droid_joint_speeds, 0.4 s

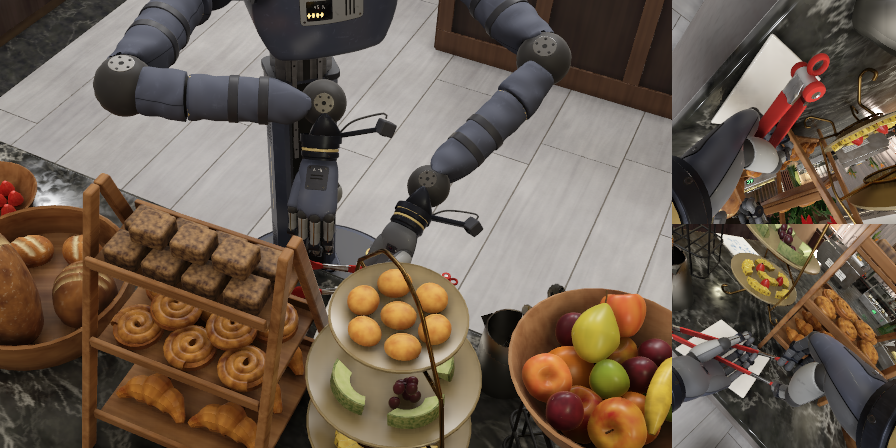R joints 88 37 -92 110 -130 91 -79, 561 -141 200, 3 5 -100, 89 -45 0, 26, tips 15 26 124, 21 67 125, 4 68 125, -13 68 122, -28 70 109. L joints 76 19 -108 82 2 -17 -91, 650 -92 143, 67 -72 18, -7 19 98, 0, tips 15 -45 122, 21 -53 125, 4 -52 124, -12 -66 122, -28 -58 109. Torso joints 784. Camera 1524 -438 1249, -67 22 -71, 30 95 1

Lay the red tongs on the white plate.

[-0.01, -0.03, 0.00, -0.03, 0.00, 0.01, 0.02, 0.73, 0.000, 0.000, 0.000, 0.000, 0.000, 0.000, 0.000, 0.000, 0.000, 0.000, 0.000, 0.000, 0.000, 0.000, 0.000, 0.01, -0.01, 0.00, -0.02, 0.01, 0.01, 0.00, 1.00, 0.000, -0.005, -0.002, 0.000, 0.003, -0.002, 0.000, 0.000, 0.000, 0.000, 0.000, 0.000, 0.000, 0.002, 0.000, 0.000]
